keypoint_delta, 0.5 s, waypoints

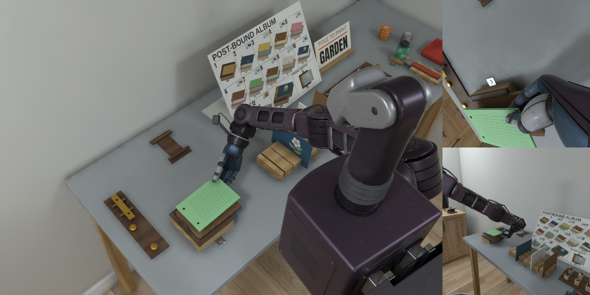R -20 1015 733, -43 10 -90, -7 99 14, 0, tips 13 33 104, 17 44 105, 4 43 105, -10 41 102, -23 40 92. Base. Camera 1895, 0 77 64, 100 0 0

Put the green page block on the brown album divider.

R497505496500503499500503500t501527485i499483491m500493496r500498499 B500500500
